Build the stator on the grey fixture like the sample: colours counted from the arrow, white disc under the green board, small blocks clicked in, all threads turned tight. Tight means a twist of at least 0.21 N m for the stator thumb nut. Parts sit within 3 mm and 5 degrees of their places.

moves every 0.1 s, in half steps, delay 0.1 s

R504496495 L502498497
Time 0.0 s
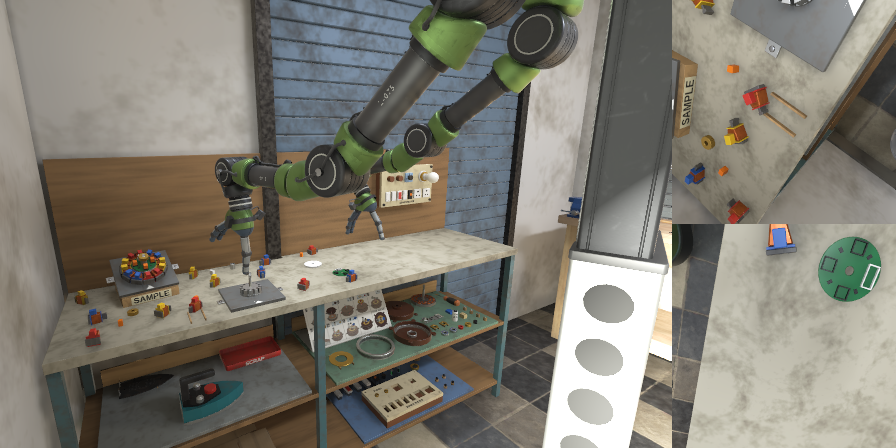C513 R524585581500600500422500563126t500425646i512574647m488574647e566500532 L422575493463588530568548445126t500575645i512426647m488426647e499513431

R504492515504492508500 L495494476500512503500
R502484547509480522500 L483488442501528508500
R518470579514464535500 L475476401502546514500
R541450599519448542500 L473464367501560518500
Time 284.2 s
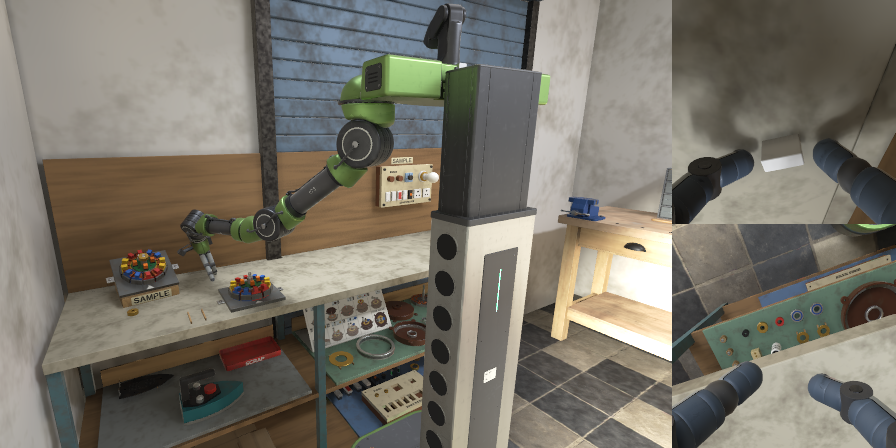C513 R645603613499600500404500473066t500479646i512604628m488521647e612596539 L373622583516597518448492585073t500526645i512396628m488475647e450560519

hold
hold
Lt500495500m500503501
L501498498m500507498
Lt500495500m500507498
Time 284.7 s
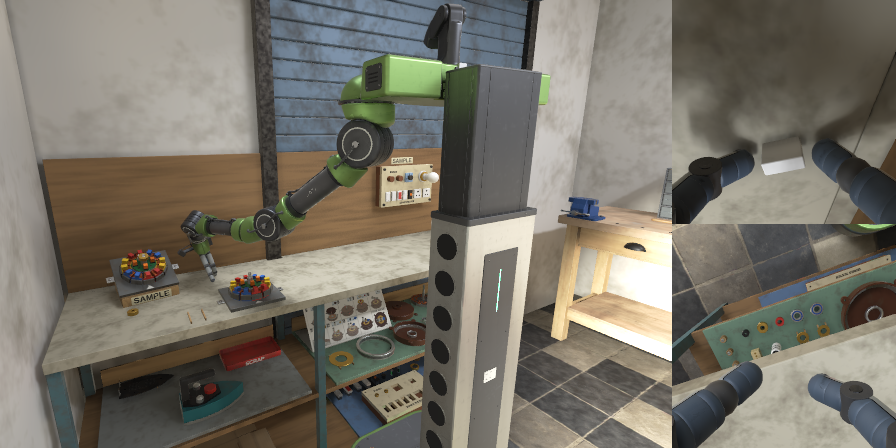C513 R645603613499600500404500473066t500479646i512604628m488521647e612596539 L373623583516597518448492585070t500524645i512396628m488476647e450560519

Lt500497500m500507498
Lt500498500m500507498
hold
Lt500498500m500507498
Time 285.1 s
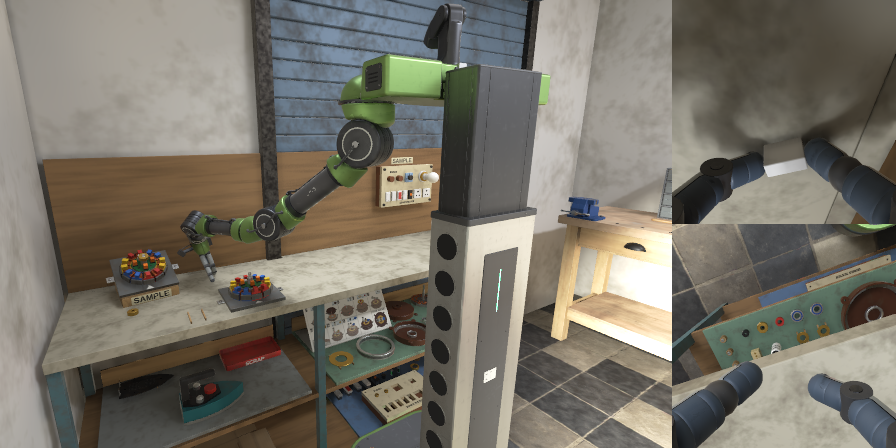C513 R645603613499600500404500473066t500479646i512604628m488521647e612596539 L373623583516597518448492585063t500520646i512396628m488484645e450560519

Lt500496500m500507497
Lt500494500
Lt500493499
Lt500492498
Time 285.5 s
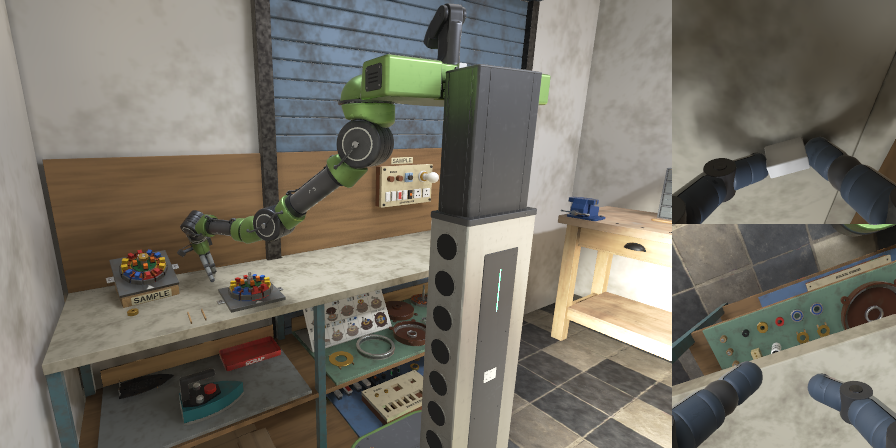C513 R645603613499600500404499473066t500479646i512604628m488521647e612596539 L373623583516597518448492585062t500520647i512396628m488485644e450560519

hold
hold
L507464491505514504500
L509430484508532508500
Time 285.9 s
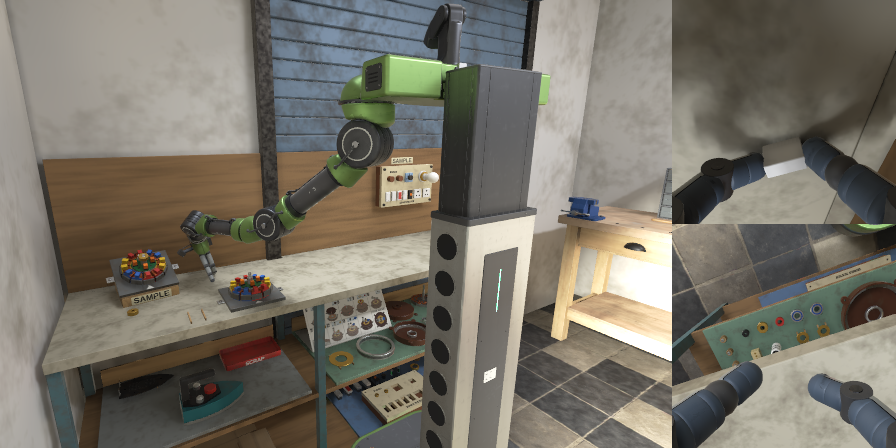C513 R645603613499600500404500473066t500479646i512604628m488521647e612596539 L373623583516597518448492585062t500519646i512396628m488484645e450560519

L518404474504558522500
L526404468498580537500
L527422468491594549500
L524446471484598558500
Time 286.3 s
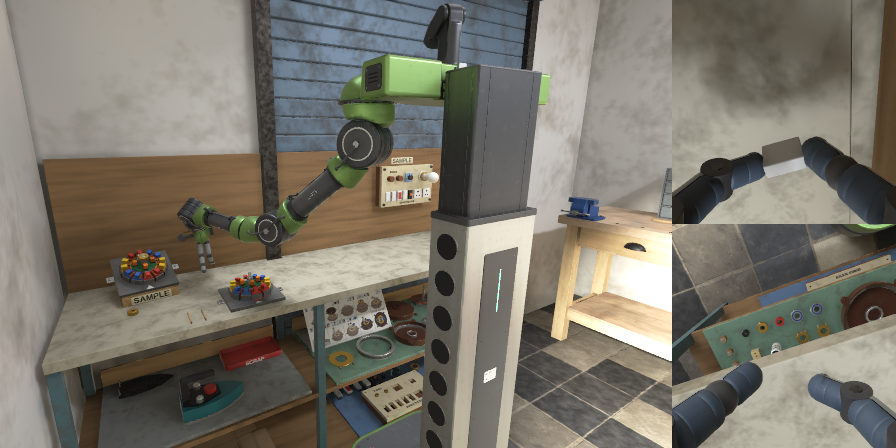C513 R645603613499600500404500473066t500479646i512604628m488521647e612596539 L375609579507598516480486597061t500519646i512396628m488484645e452563517

L520470474478596564500
L517488476473594567500
L513496477471592569500
L513502475469592568500
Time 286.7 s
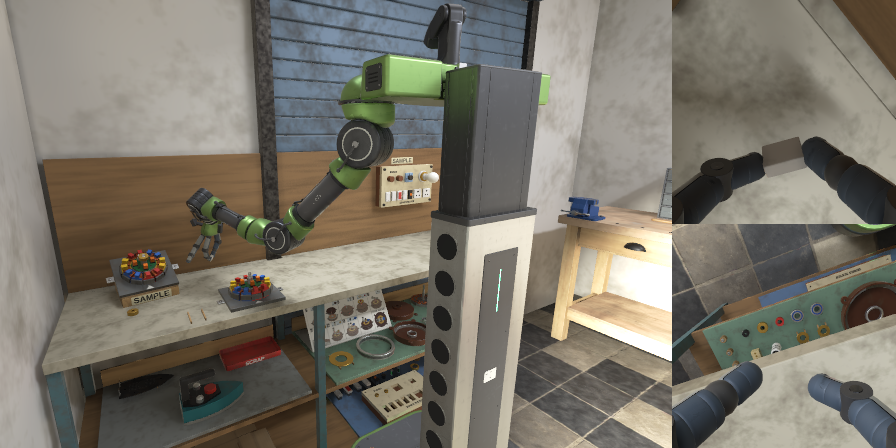C513 R645603613499600500404500473066t500479646i512604628m488521647e612596539 L377604575477597507537502593061t500519646i512396628m488484645e458569516

L511502474467592568500
L514504473465592567500
L518502474463594565500
L520502472462594562500
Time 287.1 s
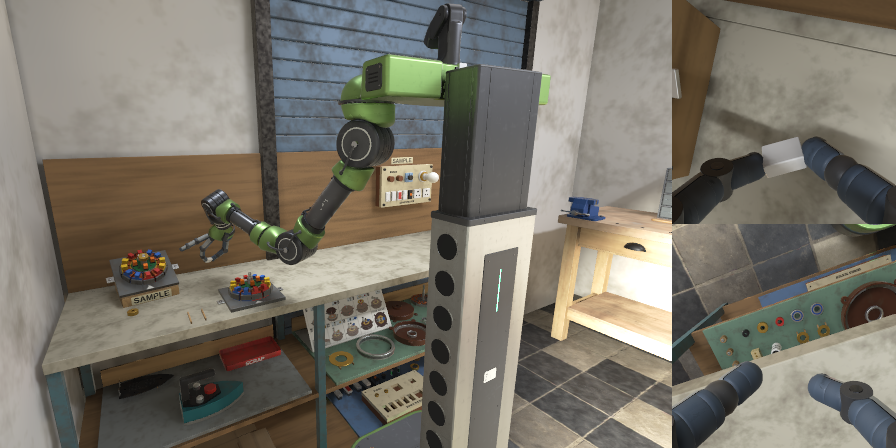C513 R646603613499600500404500473066t500479646i512604628m488521647e612596539 L378604570445583511570538560061t500518646i512396628m488484645e467577514

L524496473461594560500
L528490473459594559500
L532486474455596556500
L537486471452596553500
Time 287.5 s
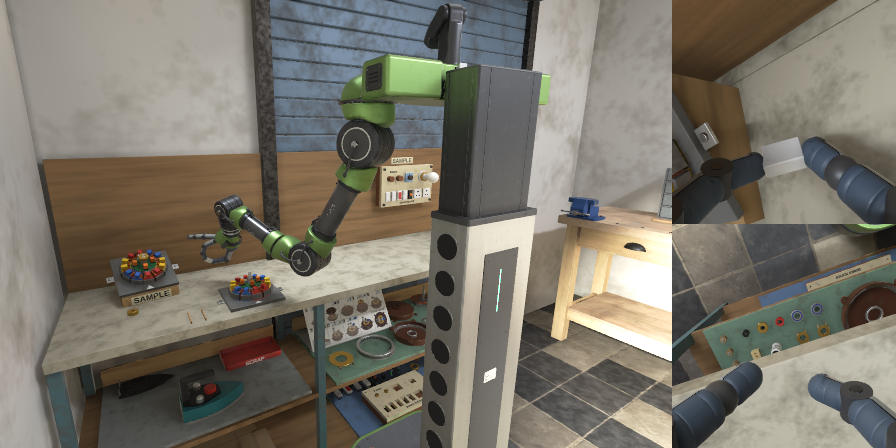C513 R646603613499600500404499473066t500479646i512604628m488521647e612596539 L381603566430565529570571508061t500518646i512396628m488484645e477584509

L545490467445596547500
L552498462441594542500
L559502458438596535500
L564504456436596530500
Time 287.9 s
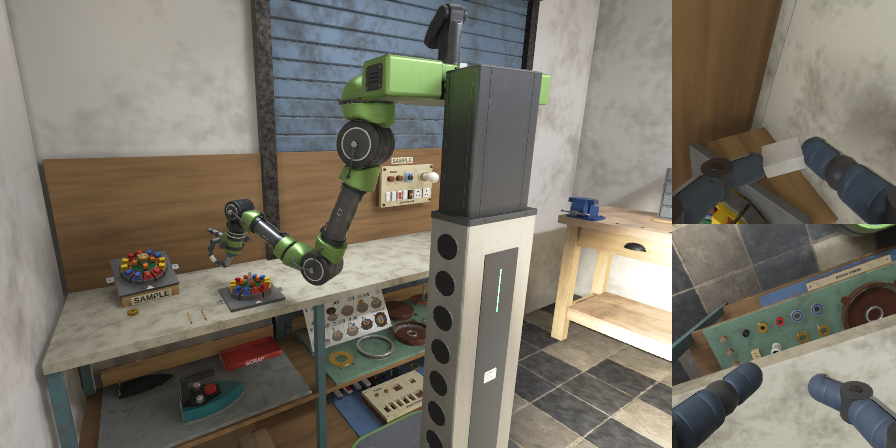C513 R646603613499600500404499473066t500479646i512604628m488521647e612596539 L389602561434558548538580454061t500518646i512396628m488484645e486589504

L567502454435596526500
L569496453433596523500
L569488453434596521500
L571480453434598521500
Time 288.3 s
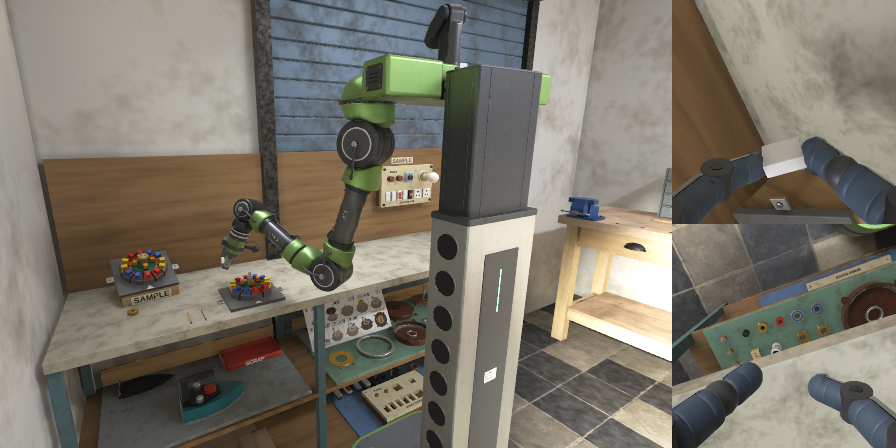C513 R646603613499600500404499473066t500479646i512604628m488521647e612596539 L400602554454569556491559420061t500518646i512396628m488484645e493592500

L569472453434598521500
L567468452434600521500
L563466451436600522500
L561474453438600520500
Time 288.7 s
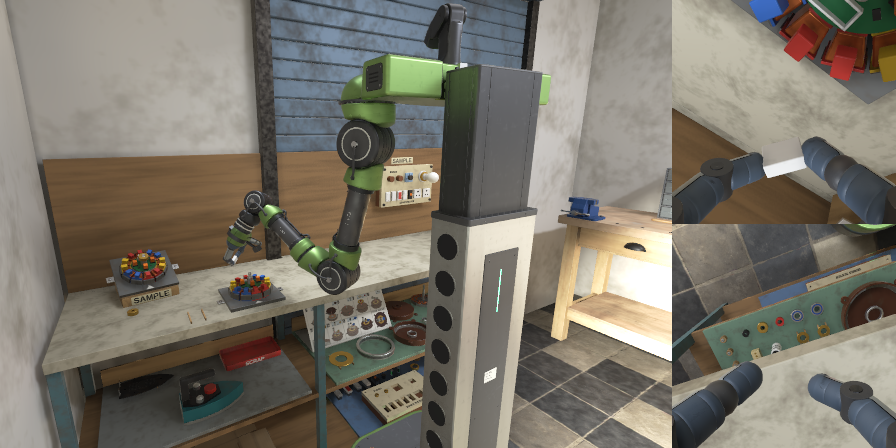C513 R646603613499600500404499473066t500479646i512604628m488521647e612596539 L411598547474584547440524424061t500518646i512396628m488484645e498593497

L553500457440598521500
L546532461443592518500
L533562472458574511500
L520574481472550505500
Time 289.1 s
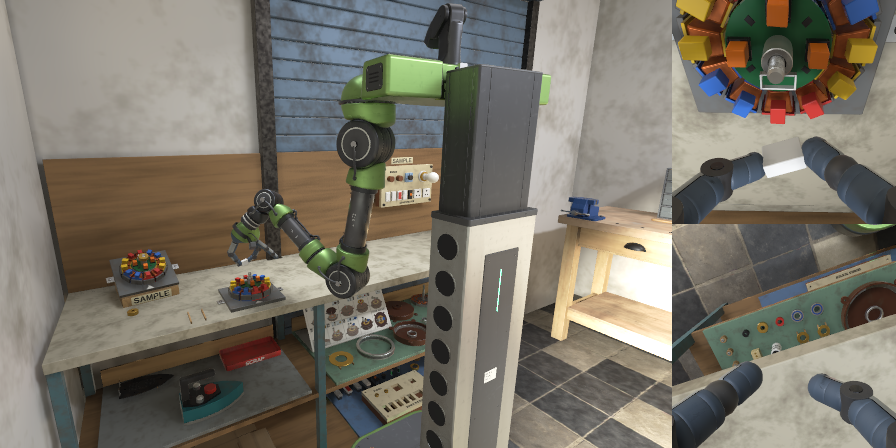C513 R646603613499600500404499473066t500479646i512604628m488521647e612596539 L420600540485595528407496464061t500518646i512396628m488484645e505595494

L511558491
L505534495494512500500
hold
hold
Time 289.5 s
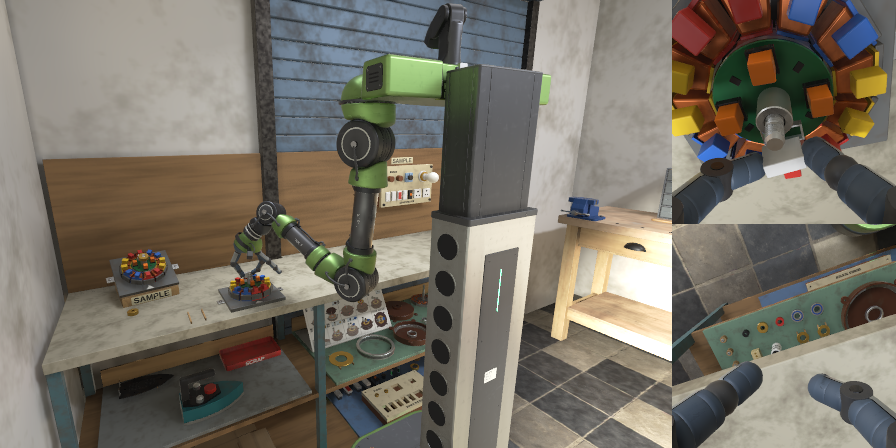C513 R646603613499600500404499473066t500479646i512604628m488521647e612596540 L422608538488597521402492480061t500518646i512396628m488484645e511595490

hold
hold
L501502496496502507500
L503504497492504512500
L503506497492504512500
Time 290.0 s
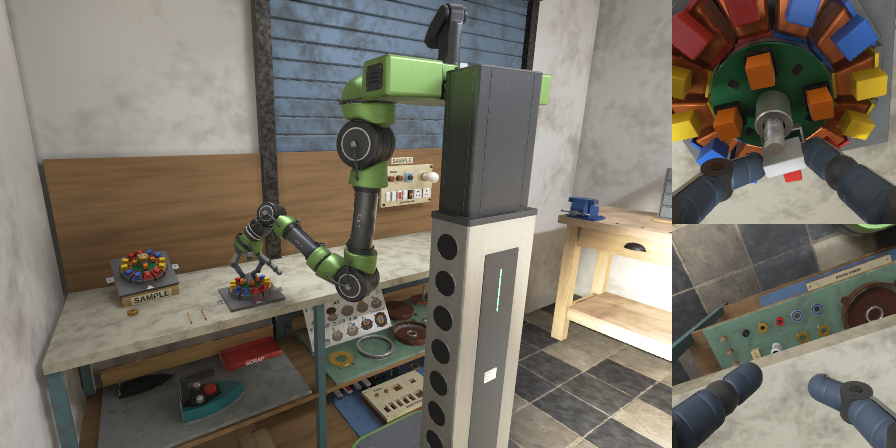C513 R646603613499600500404499473066t500479646i512604628m488521647e612596540 L422609538487597520402490481061t500518646i512396628m488484645e512595490

L502506499
L501506498497502503500
L501506498
L501506498
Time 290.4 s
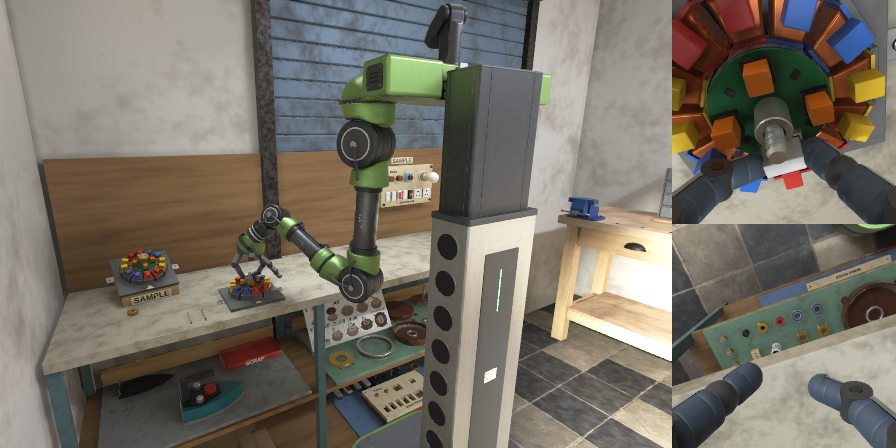C513 R646603613499600500404499473066t500479646i512604628m488521647e612596540 L422610538483597517403486483061t500518646i512396628m488484645e514596488

L501506498
hold
L501504498
hold
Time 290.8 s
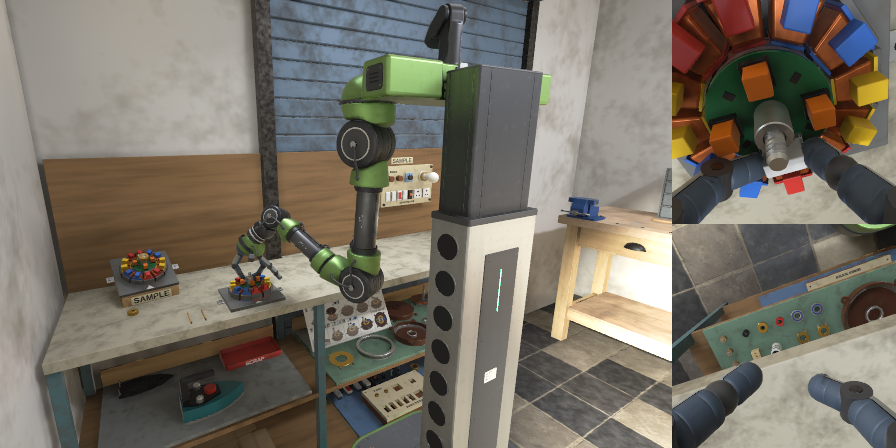C513 R646603613499600500404499473066t500479646i512604628m488521647e612596540 L422611538483597517402485483061t500518646i512396628m488484644e514596488

Lt500501499
Lt500502499
Lt500503499
Lt500500498
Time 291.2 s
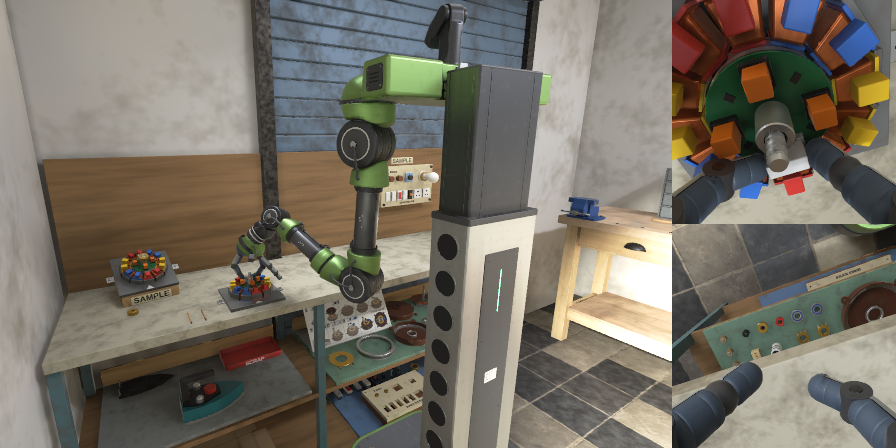C513 R646603613499600500404499473066t500479646i512604628m488521647e612596540 L422611538483597517402486483063t500521646i512396628m488485644e514596488

Lt500497498
Lt500494498
hold
Lt500507501m500497499
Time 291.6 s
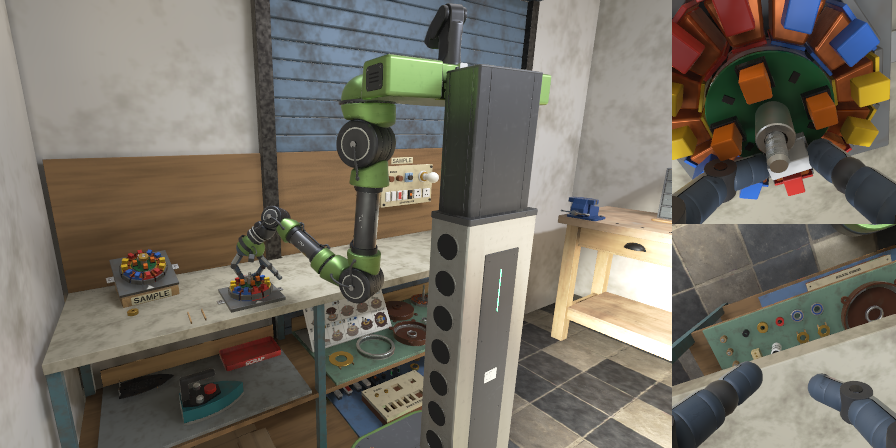C513 R646603613499600500404499473066t500479646i512604628m488521647e612596540 L422611538483597517402486483063t500521645i512396628m488486644e514596488

Lt500510502
Lt500511502m500497499
Lt500504501m500497499
Lt500498500m500494501
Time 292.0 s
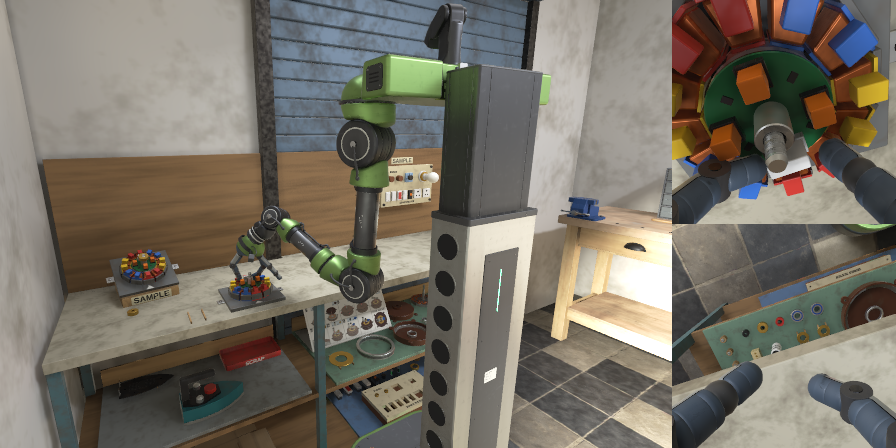C513 R646603613499600500404499473066t500479646i512604628m488521647e612596540 L422611538483597517402485483074t500530646i512396628m488483643e514596488

Lt500495499m500493502
Lm500495502
Lm500496502
hold
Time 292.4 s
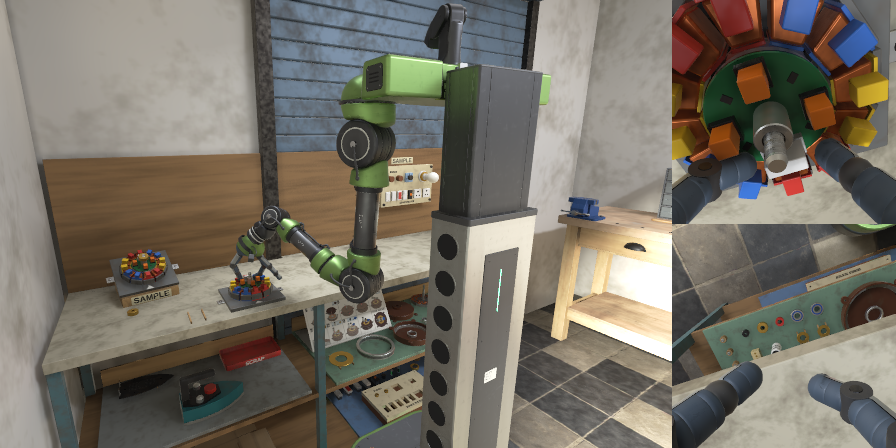C513 R646603613499600500404499473066t500479646i512604628m488521647e612596540 L422611538483597517402485483073t500526646i512396628m488477644e514596488

Lm500498501
hold
hold
L502482501496496499500
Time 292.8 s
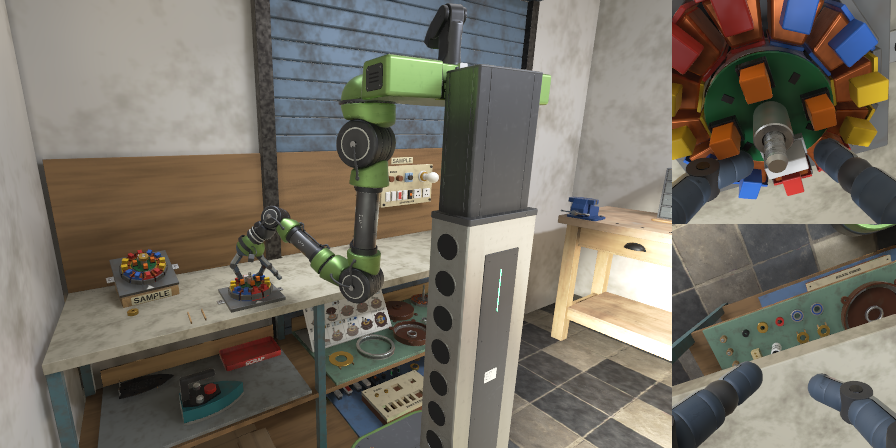C513 R646603613499600500404499473066t500479646i512604628m488521647e612596540 L422611538483597517402485483073t500526646i512396628m488475645e514596488

L503466503491492495500
L517464515482484489500
L529474524474478482500m500500501
L532488526476478483500
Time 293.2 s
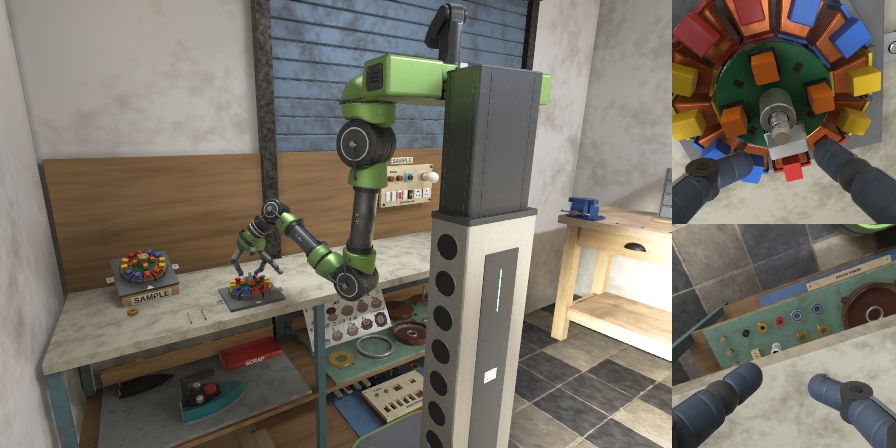C513 R646603613499600500404499473066t500479646i512604628m488521647e612596540 L423607539485598510403488479073t500526646i512396628m488475645e511595491

L526496520481482486500
L516504509488490492500
L508508502
L502516499
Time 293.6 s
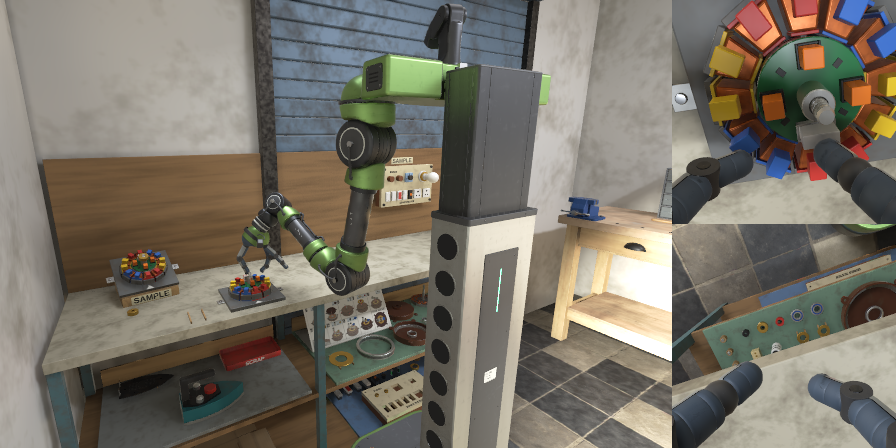C513 R646603613499600500404499473066t500479646i512604628m488521647e612596540 L427607542492600498405492471073t500526646i512396628m488475646e505594497

L502522499
L502526501
L502534501
L502540501t500499501
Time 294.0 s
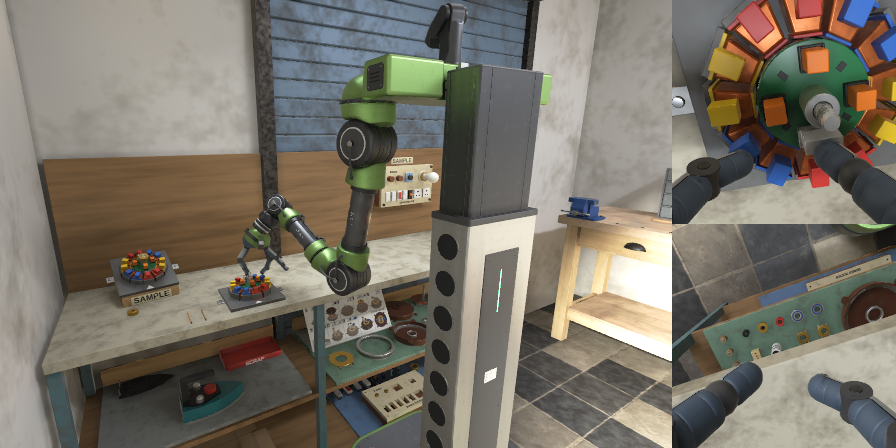C513 R646603613499600500404499473066t500479646i512604628m488521647e612595539 L427608542490600497405490471073t500526645i512396628m488475646e505594497

L501544498
L501544498
L501540498
L501528498
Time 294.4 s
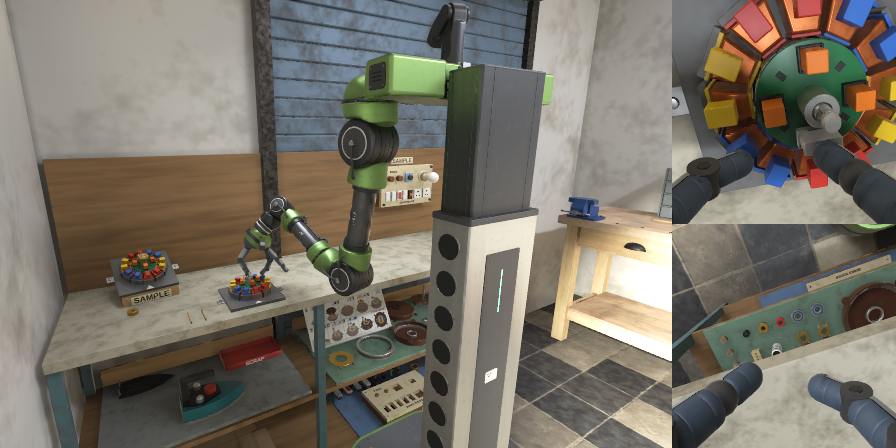C513 R646603613499600500404499473066t500479646i512604628m488521647e612595539 L427608542487599497405487471073t500525644i512396628m488475646e506594496

L502512501
L500496500t500500501
L500484500
L501482498
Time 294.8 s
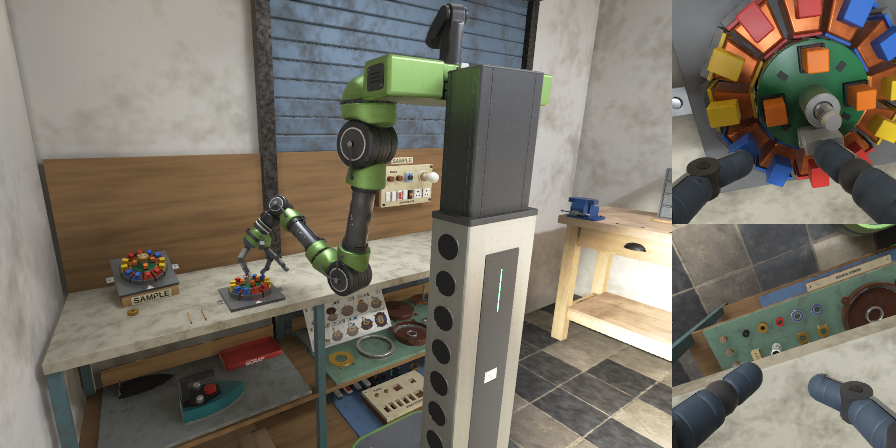C513 R646603613499600500404499473066t500479646i512604628m488521647e612596539 L427608542490599497405489471073t500526645i512396628m488475646e506595497

hold
hold
hold
hold
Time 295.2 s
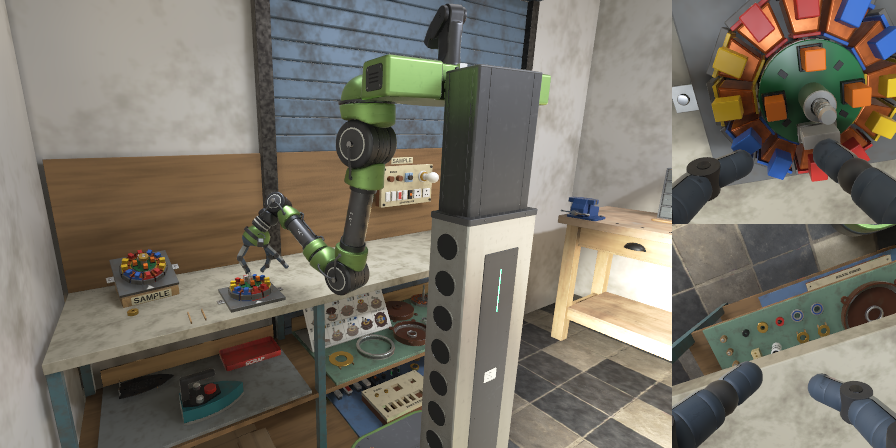C513 R646603613499600500404499473066t500479646i512604628m488521647e612596540 L427606542492600497405492471073t500526645i512396628m488475646e504594498

hold
hold
hold
L501500498
L499500498
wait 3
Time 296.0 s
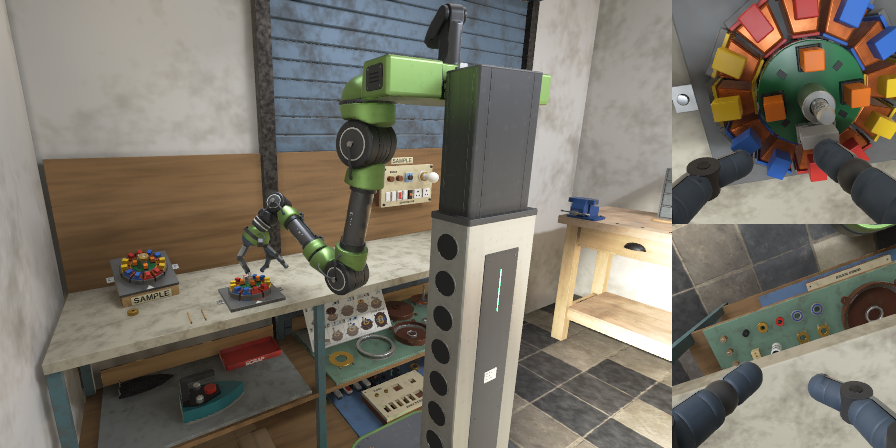C513 R646603613499600500404499473066t500479646i512604628m488521647e612596540 L427606542492600498405492471073t500526645i512396628m488475646e504594498

L490468493t500501500i500529517m500499500
L473442486i500542518
L432436469501498498500
L395454452501498496500i500523505
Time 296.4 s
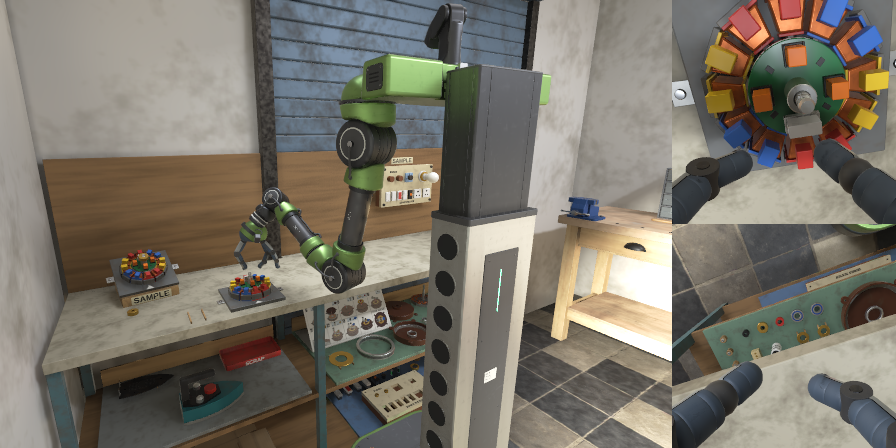C513 R646603613499600500404499473066t500479646i512604628m488521647e612596540 L424601541492600498405492471059t500526645i512425644m488475646e502594499

L366474438501496496500i500516501
L353488430501496496500i500514501
L348494427501496496500i500513500
L347496429503496497500i500513500
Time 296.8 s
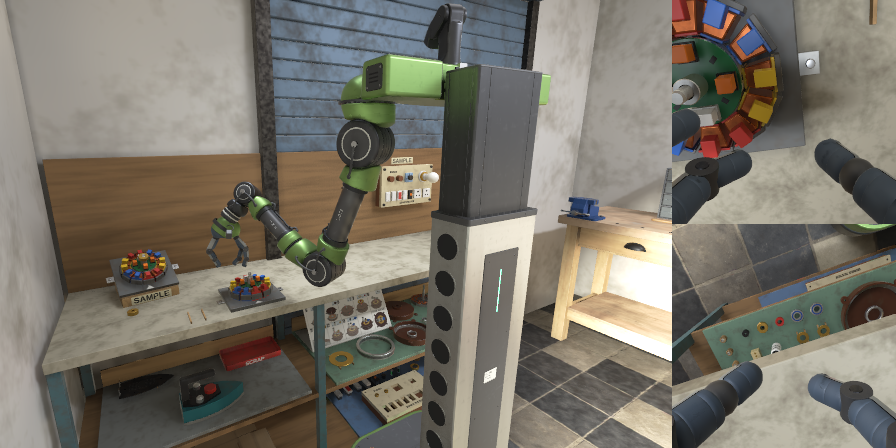C513 R646603613499600500404499473066t500479646i512604628m488521647e612596540 L403597531495600498405495469049t500526645i512447646m488474646e488590503

L347498429504496495500i500512500
L347498429504496495500i500513500
L347498429501496496500i500512500
L349498429501496496500i500512500
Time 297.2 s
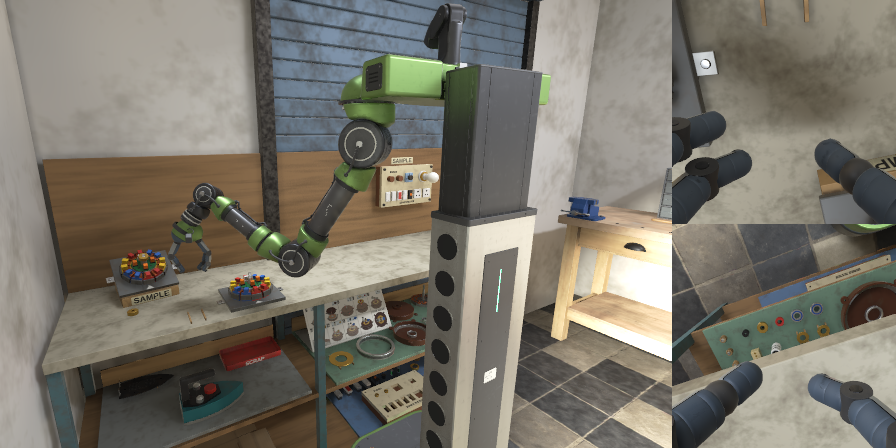C513 R646603613499600500404499473066t500479646i512604628m488521647e612596539 L378596520499600500406499467042t500527645i512461646m488474646e470582503

L349502429503496497500i500512500
L353508432503496497500t500496500i500501500m500503500
L368538438t500500501i500502500m500500501
L390568449502498499500t500498500i500502500m500502500
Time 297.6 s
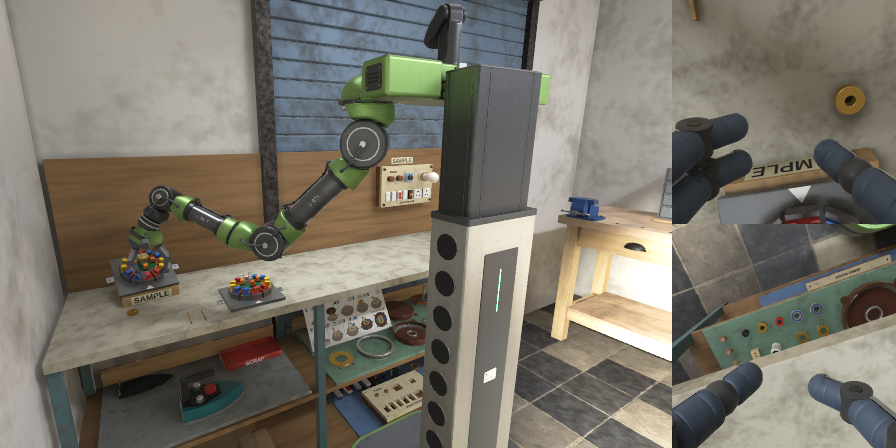C513 R645603613499600500404499473066t500479646i512604628m488521647e612596539 L353597509503600501406503465035t500525645i512470646m488475646e451568499

L430590466t500502500i500504500m500499500
L465590484i500504500
L491566495
hold
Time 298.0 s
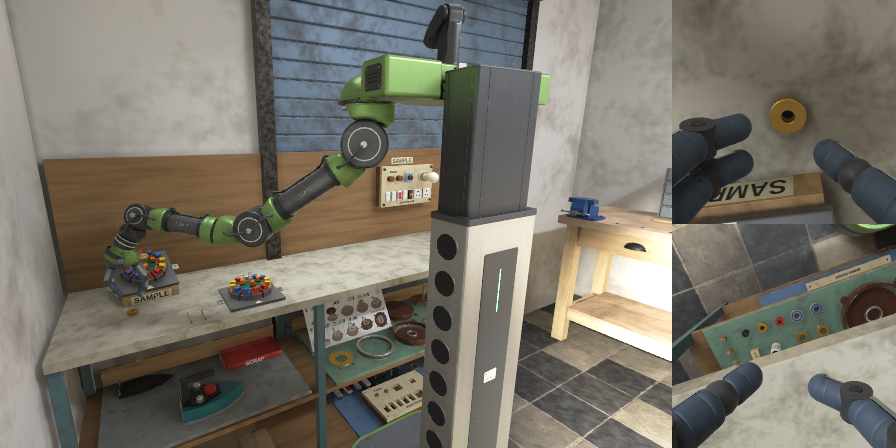C513 R645602613499600500404500473066t500479646i512604628m488521647e612596539 L341611503504600502407504464035t500526645i512474646m488475647e441557497

hold
hold
hold
hold
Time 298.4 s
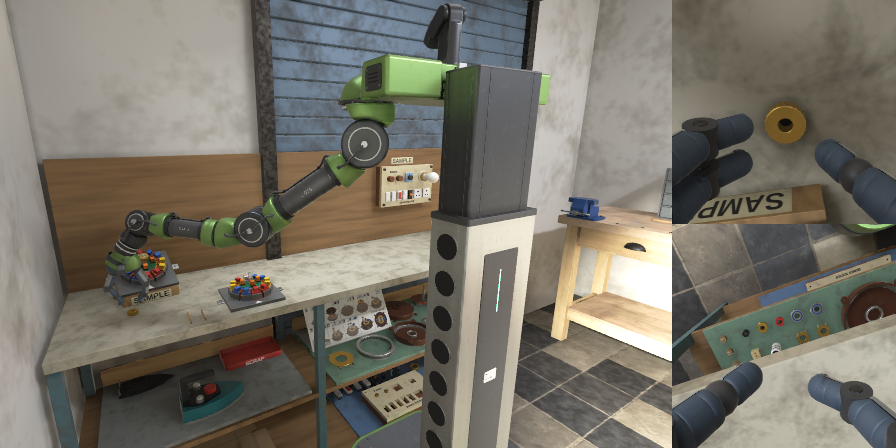C513 R645603613499600500404500473066t500479646i512604628m488521647e612596539 L341614503503600502407504464035t500527645i512474646m488475647e441557497

hold
hold
L504496501
L504494501
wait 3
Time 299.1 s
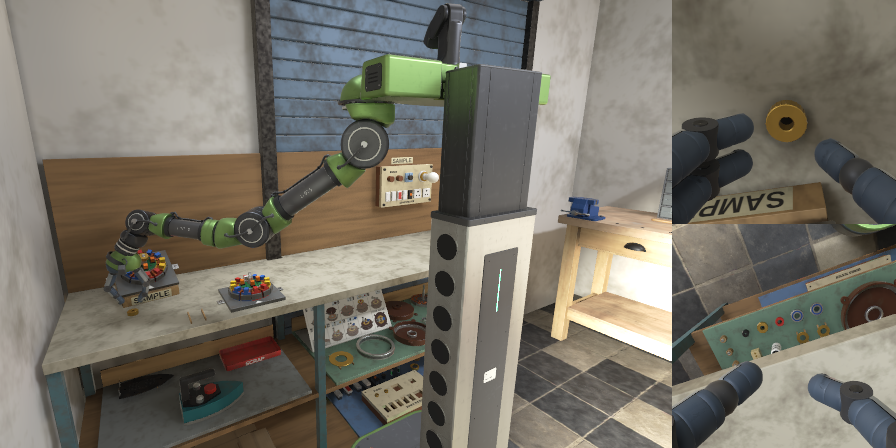C513 R645603613499600500404500473066t500479646i512604628m488521647e612596539 L341614504503600502407503464035t500527645i512474646m488475647e441557497

L502520501
L500542500
L500554500
L500552500
L500534500
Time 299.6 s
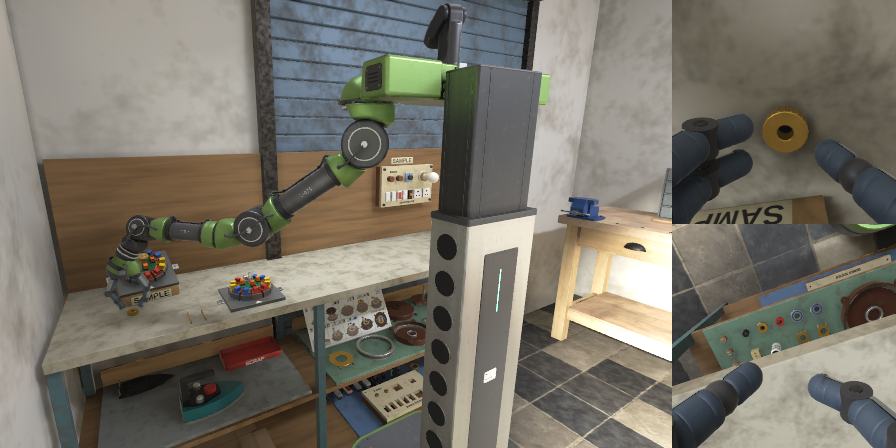C513 R645603613499600500404500473066t500479646i512604628m488521647e612596539 L341619504503600502407504464035t500527645i512474646m488475647e441556497

L502518499
hold
Lt500501501
hold
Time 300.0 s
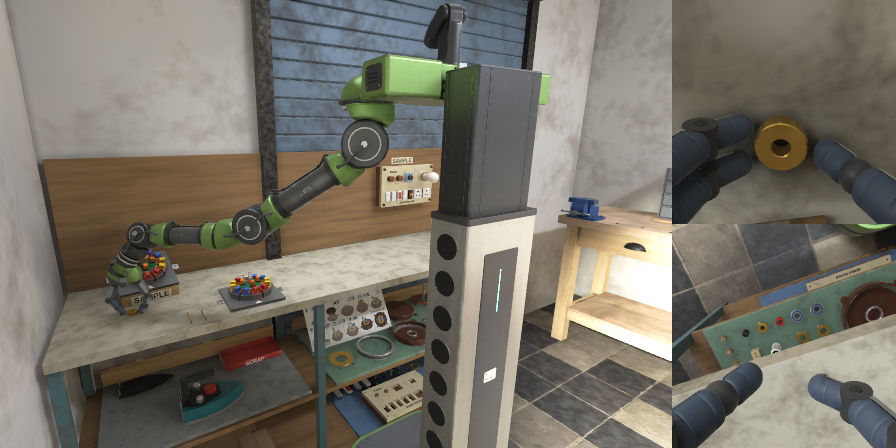C513 R645603613499600500404499473066t500479646i512604628m488521647e612596539 L340623504503600502407503464034t500526645i512474646m488475647e440555497

hold
Lt500493500i500508500m500508500
Lt500499500i500501500m500501500
Lt500495499i500503499m500504499
Lt500493498i500505499m500505499
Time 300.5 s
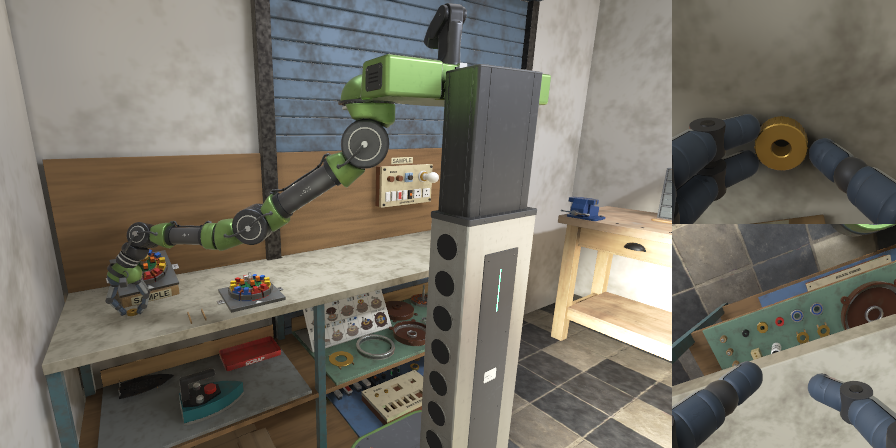C513 R645603613499600500404500473066t500479646i512604628m488521647e612596539 L340623504502600501407503464029t500523645i512478647m488478647e440555497

Lm500505499
hold
Lt500495499i500504499
Lm500503499
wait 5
